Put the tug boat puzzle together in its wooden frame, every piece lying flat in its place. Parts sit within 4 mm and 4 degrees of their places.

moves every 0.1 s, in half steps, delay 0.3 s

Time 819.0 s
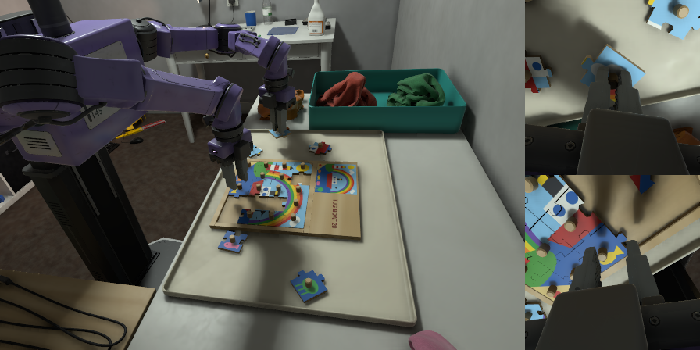C536 R472623409500600500438500421030e426531351 L501619465500600500416500554011e463568542

R496498444500448500500 L516498421498380498500e527478430
R498498444500446500500 L516500421498378498500e524478428
R498500444498446500500 L516502423498378500500e520478427
R498502444498446500500 L518504423500380500500e516482421
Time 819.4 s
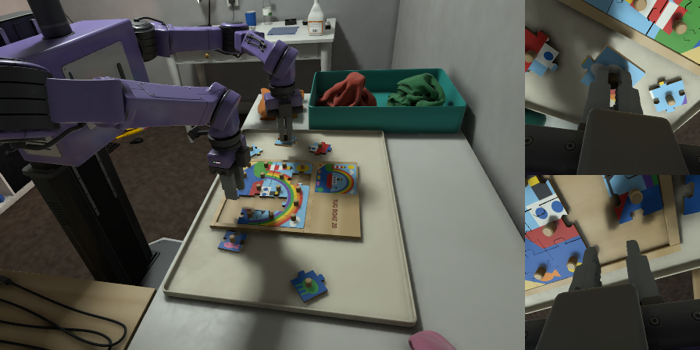C536 R472622399500600500468501405030e421534342 L504619451500600501402500481011e470565529

R496504444498448502500 L518506423500380500500e512482419
R496504444500448500500 L518506421498382498500e508482418
R496506442500448500500 L516506427498388498500e504486422
R496506444500448500500 L515506435498400498500e499484432
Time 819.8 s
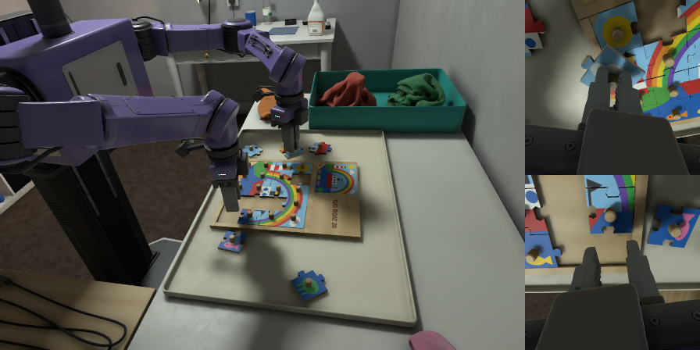C536 R472622387500600500506500400030e414539333 L508619435499600501451500413011e475561511

R498510448500450500500 L510506451498422500500e498490444
R498512454500456500500 L509506467498448500500e497496464
R499514464500466500500 L503514484498472500500
R498514476498476500500 L500524496
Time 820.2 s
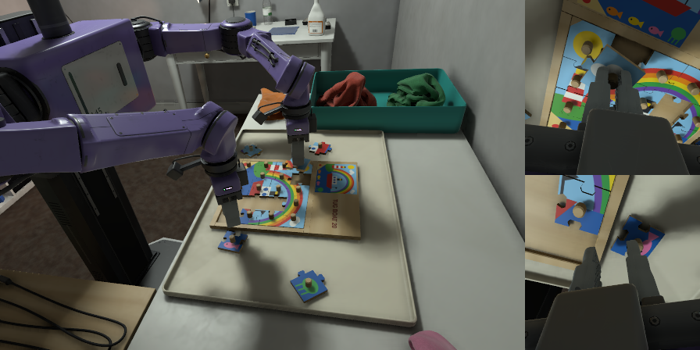C536 R471623378500600500534500406030e409542328 L511620423500600500508500400011e475558500

R499510488 L500520500
L500510500
R500500498500500500500
R500500500
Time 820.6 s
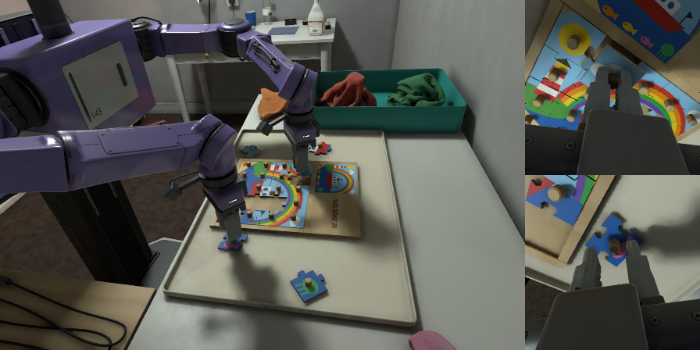C536 R471626372500600500553500415030e406545325 L512623420500600500525500403011e475558495

hold
R500502502 L500502502
R500512500 L500510502
R500522500 L498522500502498500500
R500526500 L498524500
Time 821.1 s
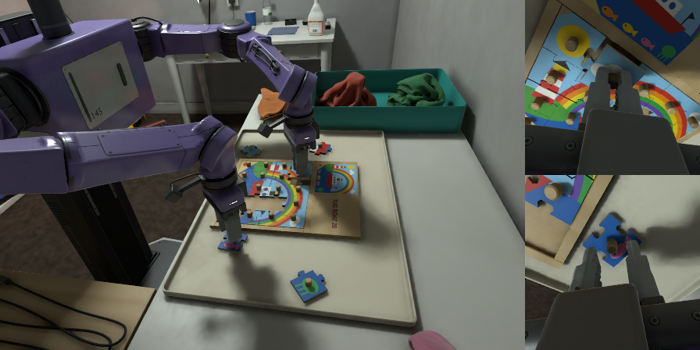C536 R471626371500600500554500416030e406546325 L512624420500600500525499403011e475559495

R500524500500500500495 L500522500
R500516500 L500516502
R500508502500500500482 L500514500
L500510500
